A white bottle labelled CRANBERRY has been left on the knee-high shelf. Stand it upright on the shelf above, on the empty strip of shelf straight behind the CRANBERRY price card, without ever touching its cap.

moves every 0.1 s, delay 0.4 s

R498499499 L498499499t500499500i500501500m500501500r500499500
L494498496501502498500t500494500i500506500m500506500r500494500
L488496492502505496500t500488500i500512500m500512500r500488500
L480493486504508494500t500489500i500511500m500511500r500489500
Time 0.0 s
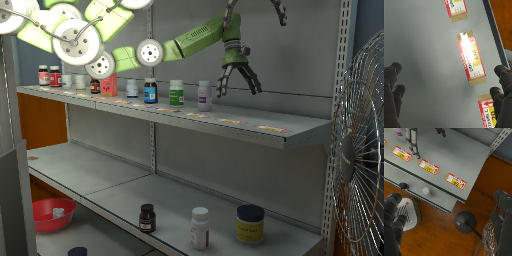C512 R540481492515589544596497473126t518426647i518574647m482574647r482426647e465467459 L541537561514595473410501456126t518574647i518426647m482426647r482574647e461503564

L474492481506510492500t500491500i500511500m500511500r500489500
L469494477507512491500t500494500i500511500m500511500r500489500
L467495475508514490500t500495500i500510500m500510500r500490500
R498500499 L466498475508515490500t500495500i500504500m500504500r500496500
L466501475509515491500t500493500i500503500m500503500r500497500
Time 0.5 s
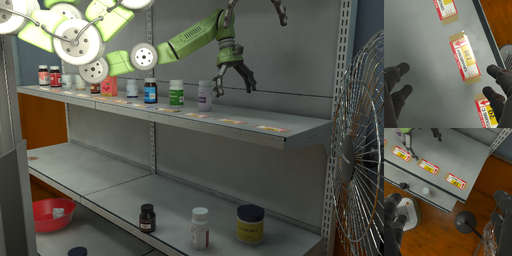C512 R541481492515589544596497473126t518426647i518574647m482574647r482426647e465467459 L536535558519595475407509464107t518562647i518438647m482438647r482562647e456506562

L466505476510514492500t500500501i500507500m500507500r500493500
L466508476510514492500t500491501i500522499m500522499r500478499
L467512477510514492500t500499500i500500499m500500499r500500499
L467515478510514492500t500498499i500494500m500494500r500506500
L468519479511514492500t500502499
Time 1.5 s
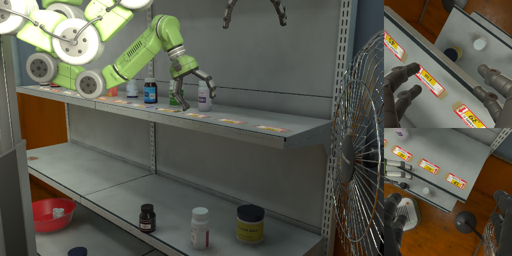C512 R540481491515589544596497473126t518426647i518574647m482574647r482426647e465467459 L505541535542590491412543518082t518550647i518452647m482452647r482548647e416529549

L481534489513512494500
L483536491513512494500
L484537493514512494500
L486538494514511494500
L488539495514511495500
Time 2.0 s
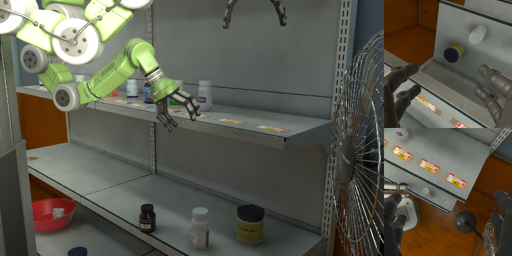C512 R540482491515589544596497473126t518426647i518574647m482574647r482426647e466467459 L492556527553585500426546549083t518550647i518451647m482451647r482549647e395540551

L490540496514511495500
L492540497515511495500
L494540499515510495500
L497540501515510496500
L499539502516510496500
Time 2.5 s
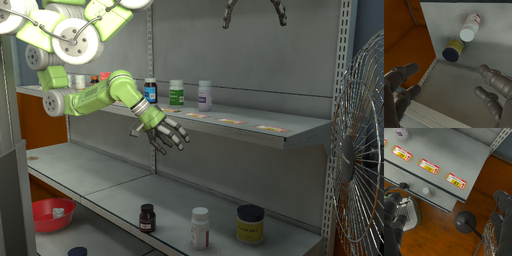C512 R540482491515589544596497473126t518426647i518574647m482574647r482426647e466467459 L484578524563577510445536576084t518550647i518451647m482451647r482549647e383546560

L501538503516509497500
L503536505515508497500
L505528505512507497500
L504520504508505498500
L502511503505502499500
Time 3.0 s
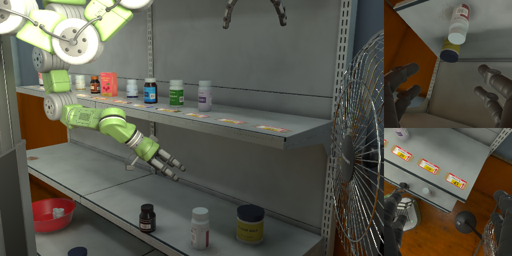C512 R540482491515589544596497472126t518426647i518574647m482574647r482426647e466467459 L483599524572567518463515592084t518550647i518451647m482451647r482549647e381550564

L500504501502501500500
hold
hold
hold
hold
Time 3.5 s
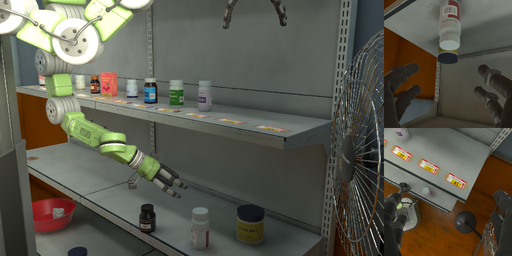C512 R540482491515589544596497473126t518426647i518574647m482574647r482426647e466467459 L486611526576561522471500596084t518550647i518451647m482451647r482549647e383553563

L499499500
L499498500
hold
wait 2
R498501500 L499502500e500504500
R498507500e501508500 L499508500e500510500
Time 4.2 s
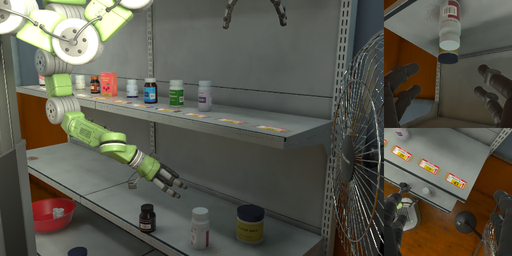C512 R540482491515589544596497473126t518426647i518574647m482574647r482426647e466467459 L486611526576562522472500596084t518550647i518451647m482451647r482549647e383553563

R499515500e501516500 L499515500e500517500
R499522500e501522500 L499521500e500523500
R499526500e501527500 L499526500e501526499
R498529500e500530500 L499530500e501526499
R498527499e500528500 L499527500e501524499
R498522499e501523500 L499522500e500523499
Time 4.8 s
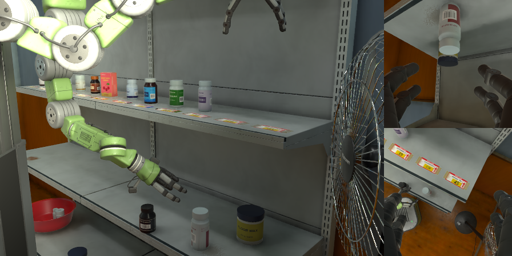C512 R540485492515589544596497473126t518426647i518574647m482574647r482426647e466471459 L486614526576562522472500596084t518550647i518451647m482451647r482549647e383557563

R498520500e501521500 L499520500e500522499
R498521500e501521500 L499521500e500522499
R498521500e501521500 L499521500e501522499
R499517500e501518500 L499517500e500521500
R499510500e501512500 L499511500e500517500
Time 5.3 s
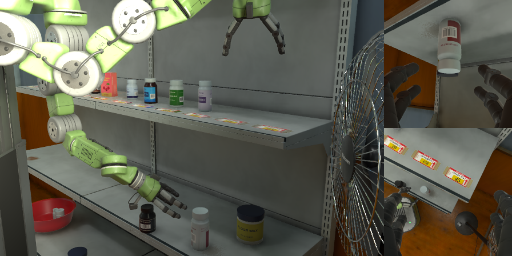C512 R540500491515589544596497473126t518426647i518574647m482574647r482426647e466485458 L486629526576562522472500596084t518550647i518451647m482451647r482549647e383570563

hold
hold
hold
hold
hold
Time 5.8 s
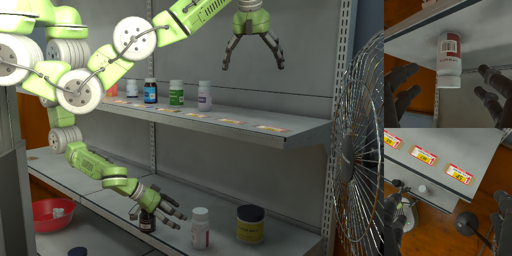C512 R540509492515589544596497473126t518426647i518574647m482574647r482426647e466495459 L486638526575562522472500596084t518550647i518451647m482451647r482549647e383581563

L506507502t500498500
L513515505t500492500i500508500m500508500r500492500
L519521507t500497500i500502500m500502500r500498500
L523525509t500496500i500506500m500506500r500494500
L525524509t500489499i500516499m500516499r500484499
L524522508t500501500i500499500m500499500r500501500
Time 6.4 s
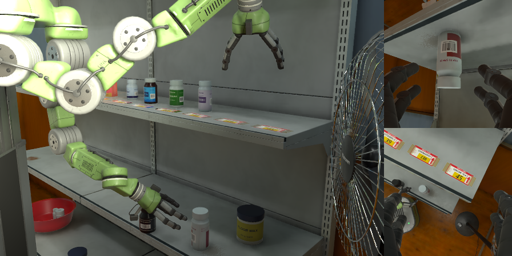C512 R540509492515589544596497472126t518426647i518574647m482574647r482426647e466495459 L486639527576562522472500596083t518550647i518451647m482451647r482549647e383582562

L520517506
L516514505t500507500
L511510504
L507506502
L503503501
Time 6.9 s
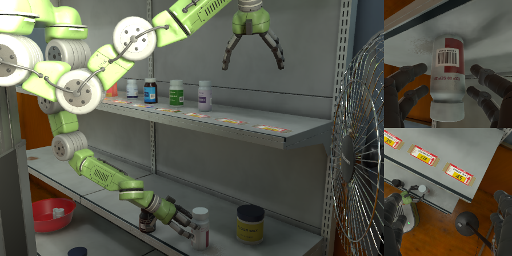C512 R540509491515589544596497472126t518426647i518574647m482574647r482426647e466495459 L499652531576562522472500596061t518539647i518463647m482463647r482537647e390585555

hold
hold
L499499500
Lt500497500i500502500m500502500r500498500
L500501500t500495500i500504500m500504500r500496500
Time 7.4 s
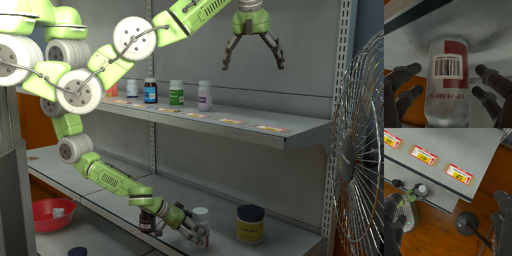C512 R540509492515589544596497473126t518426647i518574647m482574647r482426647e466495459 L505657533576562522472500596076t518546647i518454647m482454647r482546647e395586552

L500502501t500495500i500504500m500504500r500496500
Lt500495500i500505500m500505500r500495500
L499500500t500495500i500505500m500505500r500495500
Lt500495500i500505500m500505500r500495500
Lt500495500i500505500m500505500r500495500
Lt500495500i500505500m500505500r500495500
Lt500495500i500505500m500505500r500495500
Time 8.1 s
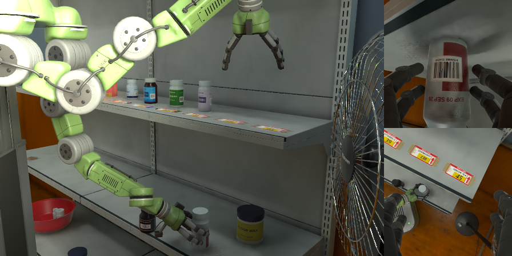C512 R540509491515589544596497473126t518426647i518574647m482574647r482426647e466495459 L505657533576562522472500596067t518541647i518458647m482458647r482542647e395586551

Lt500499500i500505500m500501500r500495500
Lt500498499i500504499m500504499r500497499
Lt500494499i500509498m500510498r500492498
L499498500t500492499i500511498m500512498r500489498
L498491498t500492499
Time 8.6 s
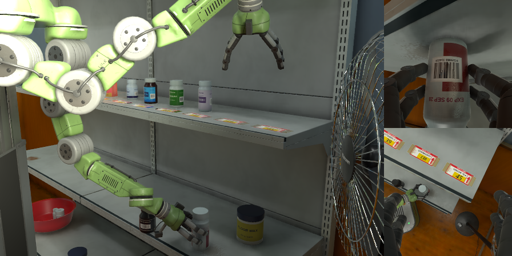C512 R540509491515589544596497473126t518426647i518574647m482574647r482426647e466495459 L505657533576562522472500596053t518534647i518465647m482464647r482535647e395586551

L496482496
L493472493
L490465490
L488458486
L487454485
L488451485
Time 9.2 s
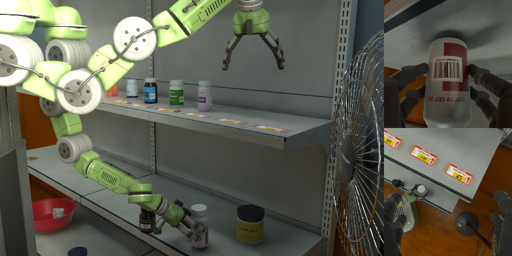C512 R540509492515589544596497473126t518426647i518574647m482574647r482426647e466495459 L504653532575562522472500596052t518533647i518466647m482465646r482534647e394586552

L489450485
L491449486
L492449487
L493448489
L494447490
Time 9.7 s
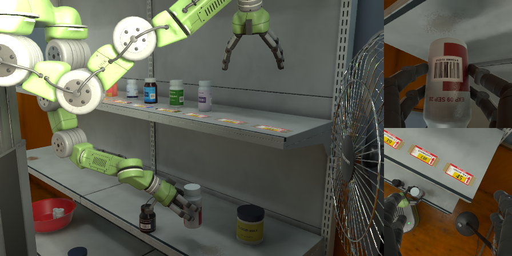C512 R540509492515589544596497473126t518426647i518574647m482574647r482426647e466495459 L498630525575562522472500596052t518533647i518466647m482465646r482534647e389582556

L496447491500499499500
L497447492
L499446494
L501446495
L502447497
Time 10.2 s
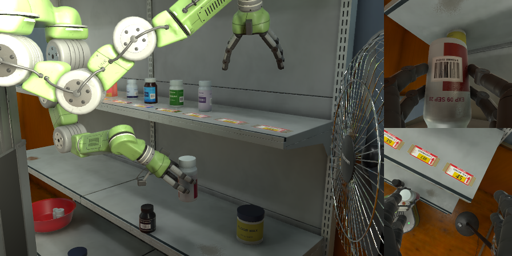C512 R540509492515589544596497473126t518426647i518574647m482574647r482426647e466495459 L494603518576562522472500596052t518533647i518466647m482465646r482534647e390578556

L503446498
L504446500
L506447501
L508448504
L511449507
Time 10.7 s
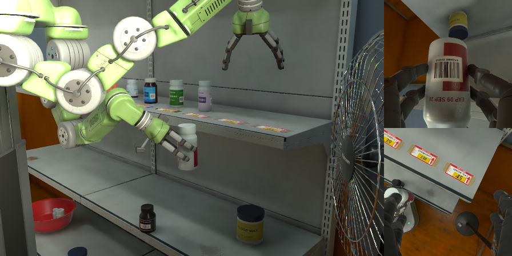C512 R540509491515589544596497473126t518426647i518574647m482574647r482426647e466495459 L494575516576562522472501596052t518533647i518466647m482465646r482534647e396573550

L515451510
L517456512e528481484
L515467512e525488487
L511479510e519493493
L506489506
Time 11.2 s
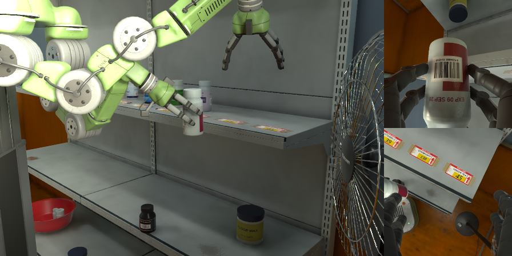C512 R540509491515589544596497472126t518426647i518574647m482574647r482426647e466495459 L498550517576562522472500596052t518533647i518466647m482465646r482534647e407562541

hold
hold
hold
hold
hold
